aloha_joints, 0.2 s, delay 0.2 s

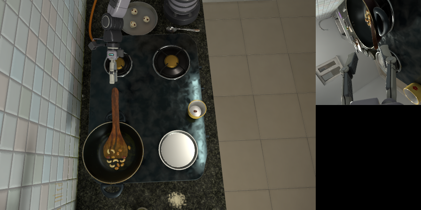R joints -5 42 94 106 31 -38, 610 149 306, 66 56 -51, -39 -33 -86, 38. Camera 734 486 1083, -20 -18 -96, -68 74 0
[-0.080, 0.734, 1.633, 1.848, 0.549, -0.668, 0.41]

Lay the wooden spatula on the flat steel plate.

[-0.104, 0.811, 1.582, 1.924, 0.550, -0.727, 0.34]
